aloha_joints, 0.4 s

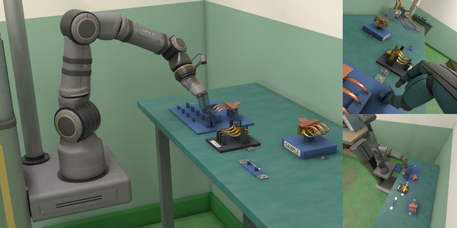R joints 45 1 59 116 -45 70 132, 434 -38 856, 27 -4 -96, -8 -100 2, 10, tips 13 23 104, 13 55 106, 5 37 62. Torso joints 358. Base. Camera -163 -1524 1399, 30 90 -32, 94 -33 -5
[0.791, 0.015, 1.027, 2.029, -0.786, 1.214, 2.309, 0.13, 0.013, 0.023, 0.104, 0.013, 0.055, 0.106, 0.005, 0.037, 0.062, 0.358, 0.000, 0.000, 0.000]

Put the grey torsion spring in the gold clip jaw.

[0.783, 0.043, 1.027, 2.043, -0.814, 1.207, 2.344, 0.13, 0.012, 0.023, 0.104, 0.013, 0.056, 0.106, 0.005, 0.037, 0.063, 0.358, 0.000, 0.000, 0.000]
